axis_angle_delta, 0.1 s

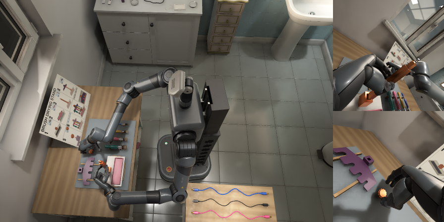R 666 67 59, 0 0 -100, 99 11 0, 42, tips 17 18 123, 26 76 125, 6 76 125, -13 40 67. L 550 215 166, -17 -98 -11, -99 17 4, 13, tips 17 -31 123, 25 -60 125, 6 -60 124, -13 -42 57. Base. Camera 204 591 1597, -4 -44 -90, -99 10 -1

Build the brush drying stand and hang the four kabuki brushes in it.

right position: 0.0 0.0 0.0; gripper: 4.2; thumb: 0.0 0.0 0.0; index: 0.0 0.0 0.0; middle: 0.0 0.0 0.0; ring: 0.0 0.0 0.0
left position: 0.0 0.0 0.0; rotation: -0.02 0.02 1.00 0.5; gripper: 0.0; thumb: 0.2 -1.6 -0.5; index: -0.1 0.9 -0.3; middle: 0.0 0.8 -0.4; ring: 0.0 0.0 0.0
base: 0.0 0.0 0.0
